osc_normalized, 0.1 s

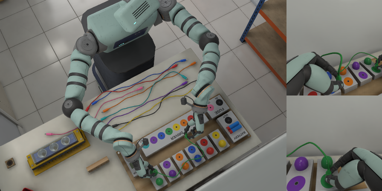R 794 -238 903, 31 54 -78, 87 -49 0, 0, tips 13 31 104, 15 49 105, 5 38 53. L 746 -45 990, 1 -62 -78, -100 -1 0, 2, tips 12 -30 104, 14 -50 105, 6 -38 55. Base. Camera 945 -352 2180, -34 18 -92, 50 87 -1

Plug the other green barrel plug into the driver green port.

[-0.003, -0.002, 0.011, 0.000, 0.000, 0.000, 1.00, 0.009, -0.040, 0.014, 0.001, 0.043, 0.018, 0.000, 0.000, 0.000, -0.037, -0.018, 0.004, 0.000, 0.000, 0.000, 1.00, 0.000, 0.000, 0.000, 0.000, 0.000, 0.000, 0.000, 0.000, 0.000, 0.000, 0.000, 0.000]
